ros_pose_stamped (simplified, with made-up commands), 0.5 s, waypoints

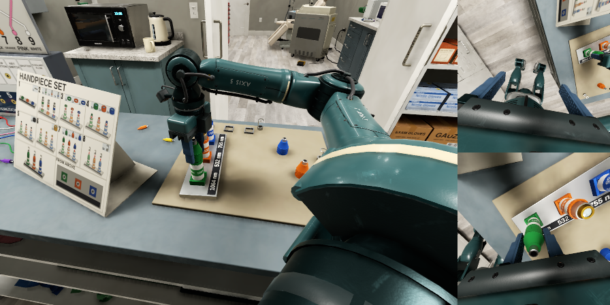R 438 -313 123, 0 0 -100, 35 -94 0, 39. L 352 7 401, 0 0 -100, 0 -100 0, 110. Base. Head -47 38. Camera 88 -63 454, 54 -58 -62, -73 -68 0
right_pose: {position: {x: 0.4382, y: -0.3128, z: 0.1230}, orientation: {x: -0.984, y: -0.178, z: 0.000, w: 0.001}}
right_gripper: {position: 0.0389}
left_pose: {position: {x: 0.3525, y: 0.0071, z: 0.4012}, orientation: {x: 1.000, y: 0.000, z: 0.000, w: 0.000}}
left_gripper: {position: 0.1100}
base: {forward: 0.0000, left: 0.0000, turn_left: 0.000}
head: {pan: -0.819, tilt: 0.664}

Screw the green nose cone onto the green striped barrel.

right_pose: {position: {x: 0.4385, y: -0.3132, z: 0.1225}, orientation: {x: -1.000, y: -0.026, z: 0.000, w: 0.002}}
right_gripper: {position: 0.0249}
base: {forward: 0.0001, left: 0.0000, turn_left: 0.000}
